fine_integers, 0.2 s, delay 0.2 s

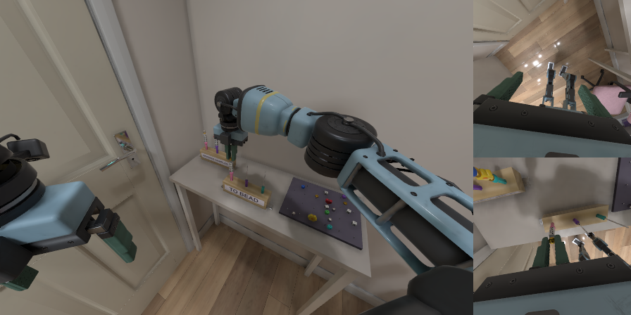R 667 -125 982, 0 0 -100, -68 -74 0, 12. L 329 160 1097, 0 0 -100, 0 -100 0, 110. Base. Camera 194 -22 1336, 78 -20 -60, -25 -97 0
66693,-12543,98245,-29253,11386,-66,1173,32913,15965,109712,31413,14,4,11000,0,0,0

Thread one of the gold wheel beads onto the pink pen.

66657,-12516,97576,-29258,11377,-70,793,32911,15968,109714,31413,13,5,11000,3,-1,0
